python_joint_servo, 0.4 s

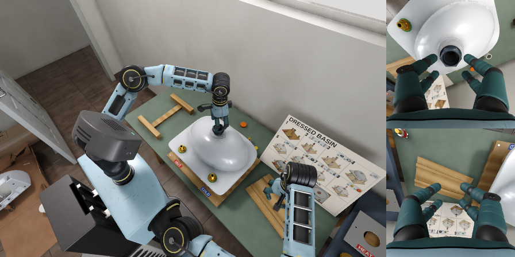R joints 114 79 -103 110 -82 99 113, 420 -368 251, 0 0 -100, -14 99 0, 33, tips 18 -25 131, 19 25 131, -19 24 131, -19 -25 131. L joints 134 2 -127 73 -37 79 106, 492 1 316, 0 0 -100, 55 84 0, 46, tips 19 31 131, 19 -31 131, -19 -32 131, -19 31 131. Torso joints 668. Base. Camera 82 -343 1013, 35 47 -81, 73 -68 -7
right.servo_j([1.994, 1.372, -1.795, 1.923, -1.432, 1.720, 1.978])
right.gripper.move(0.033)
right.move_thumb(0.018, -0.025, 0.131)
right.move_index(0.019, 0.025, 0.131)
right.move_middle(-0.019, 0.024, 0.131)
right.move_ring(-0.019, -0.025, 0.131)
left.servo_j([2.339, 0.033, -2.224, 1.269, -0.642, 1.371, 1.857])
left.gripper.move(0.046)
left.move_thumb(0.019, 0.031, 0.131)
left.move_index(0.019, -0.031, 0.131)
left.move_middle(-0.019, -0.032, 0.131)
left.move_ring(-0.019, 0.031, 0.131)
torso.move(0.668)
base.move(0.000, 0.000, 0.000)

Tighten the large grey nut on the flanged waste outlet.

right.servo_j([1.993, 1.372, -1.795, 1.922, -1.432, 1.720, 1.978])
right.gripper.move(0.034)
right.move_middle(-0.019, 0.025, 0.131)
left.servo_j([2.312, 0.040, -2.244, 1.322, -0.665, 1.303, 1.875])
left.gripper.move(0.047)
left.move_index(0.019, -0.032, 0.131)
